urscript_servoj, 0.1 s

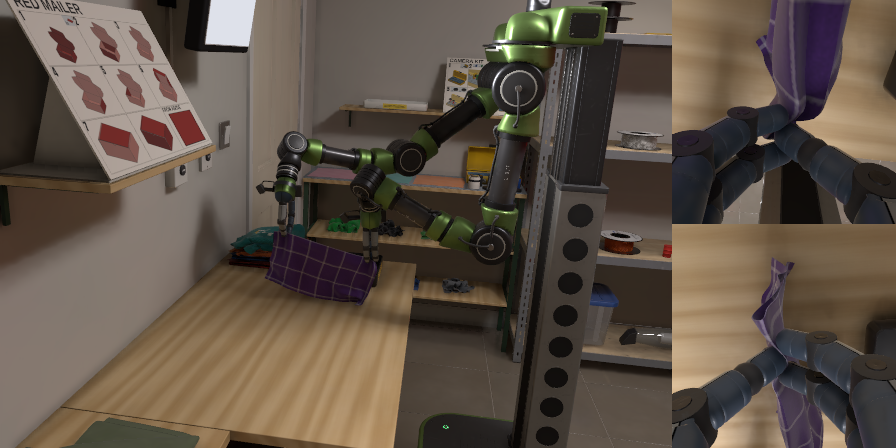R joints -25 46 55 36 -84 115, 661 124 194, 0 0 -100, 3 -100 0, 0, tips 0 -7 145, 12 4 146, -12 3 146. L joints -6 -2 119 42 -108 117, 413 116 139, -8 0 -100, 5 -100 0, 0, tips 0 3 144, 12 -6 147, -12 -1 145. Torso joints 659. Base. Camera 245 1743 678, 16 -95 -27, -98 -18 4
servoj([-0.4411, 0.8114, 0.9533, 0.6307, -1.4633, 2.0067]) # right
rq_move(255) # right
set_thumb([0.000, -0.007, 0.145]) # right
set_index([0.012, 0.004, 0.146]) # right
set_middle([-0.012, 0.003, 0.146]) # right
servoj([-0.1010, -0.0427, 2.0749, 0.7408, -1.8824, 2.0359]) # left
rq_move(255) # left
set_thumb([0.000, 0.003, 0.144]) # left
set_index([0.012, -0.006, 0.147]) # left
set_middle([-0.012, -0.001, 0.145]) # left
set_torso([0.659])
set_base([0.000, 0.000, 0.0000])

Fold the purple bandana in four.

servoj([-0.4318, 0.8712, 0.8439, 0.6367, -1.4268, 1.9684]) # right
set_thumb([0.000, 0.014, 0.133]) # right
set_index([0.012, -0.012, 0.138]) # right
set_middle([-0.012, -0.013, 0.138]) # right
servoj([-0.0936, 0.0031, 2.0225, 0.7470, -1.8867, 2.0331]) # left
set_thumb([0.000, -0.017, 0.133]) # left
set_index([0.012, 0.013, 0.137]) # left
set_middle([-0.012, 0.012, 0.137]) # left
